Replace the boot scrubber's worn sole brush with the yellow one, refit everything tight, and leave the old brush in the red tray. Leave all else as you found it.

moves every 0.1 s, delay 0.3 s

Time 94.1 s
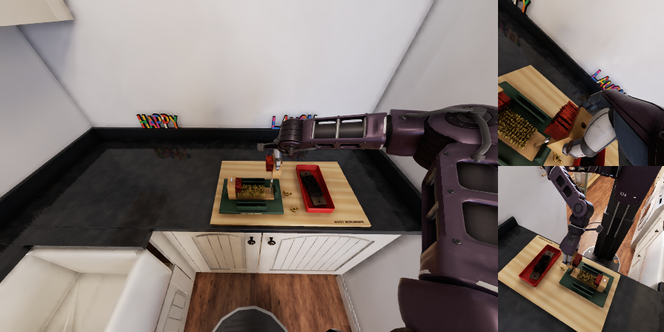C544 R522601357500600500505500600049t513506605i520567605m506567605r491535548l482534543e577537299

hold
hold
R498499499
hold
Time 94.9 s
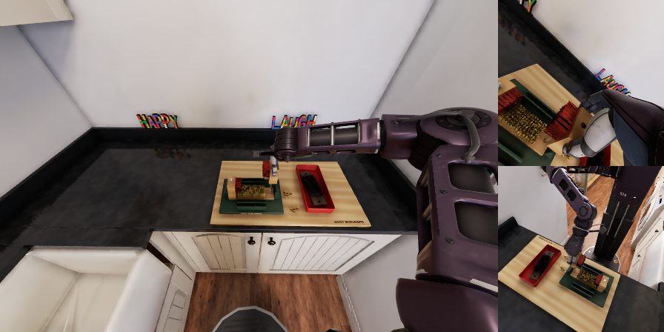C544 R520604355500600499504501600049t513506605i520567605m506567605r491535548l482534543e576538299

R499503503
R499504502
R499504500
R499503499
R499503499
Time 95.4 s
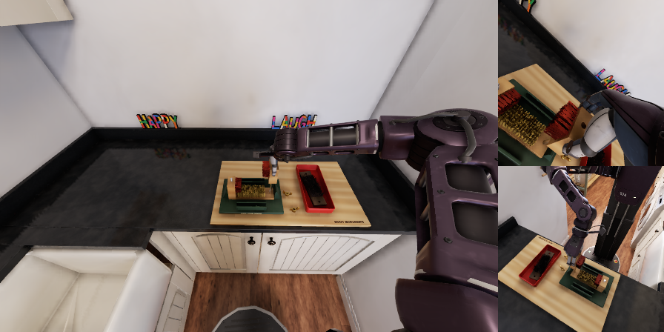C544 R520605356500600500504500600049t513506605i520567605m506567605r491535548l482534543e575539300

R499504499
R499504499
hold
R499500498
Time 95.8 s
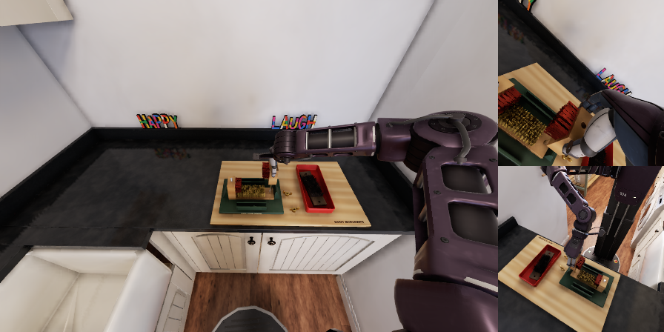C544 R520607356500600500504500600049t513506605i520567605m506567605r491535548l482534543e575540300

hold
hold
R499499499
R499505499
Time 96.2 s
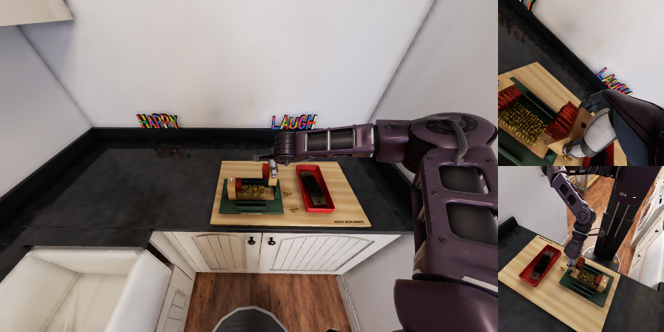C544 R520608356500600500504500600049t513506605i520567605m506567605r491535548l482534543e575541300

R499517499
R499529499
R499537499
R499538499
R499531498
